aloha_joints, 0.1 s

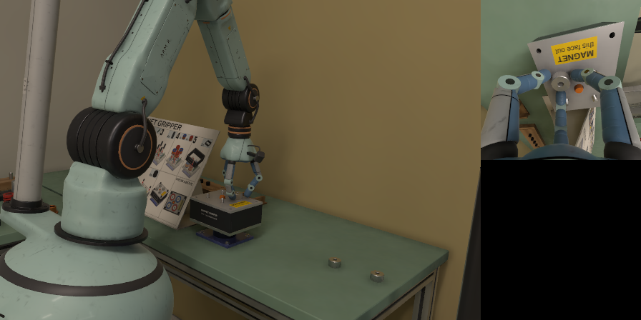R joints -10 17 120 -3 34 -126, 389 75 124, 2 0 -100, -74 67 -1, 35, tips 0 -26 146, 22 13 146, -22 12 147. Torso joints 268. Base. Camera -478 -728 472, 72 66 -22, 68 -73 5
[-0.183, 0.289, 2.101, -0.044, 0.594, -2.192, 0.24, 0.000, -0.026, 0.146, 0.022, 0.013, 0.146, -0.022, 0.012, 0.147, 0.268, 0.000, 0.000, 0.000]

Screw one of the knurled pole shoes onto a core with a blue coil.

[-0.184, 0.289, 2.101, -0.045, 0.595, -2.187, 0.19, 0.000, -0.022, 0.146, 0.019, 0.011, 0.146, -0.018, 0.010, 0.147, 0.268, 0.000, 0.000, 0.000]
